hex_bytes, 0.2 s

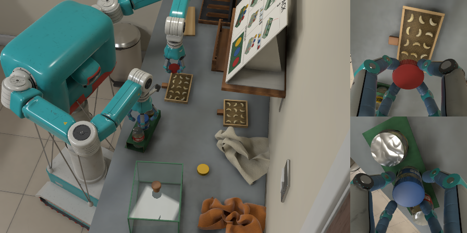R -122 1331 1111, -1 100 0, 6 0 -100, 56, tips 0 -35 123, 35 0 123, 0 34 123, -35 0 123. L 0 1279 1344, -1 100 0, 71 1 70, 39, tips 0 26 123, 27 0 123, 0 -26 122, -25 0 123. Base. Camera 1419, 0 76 64, 100 0 0

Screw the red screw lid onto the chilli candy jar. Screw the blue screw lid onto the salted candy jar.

7FE7FE7F88017FC78E8E9800800800800800800800800800800800800800800800800800800CF8800800800800800800800800800800800800800800800
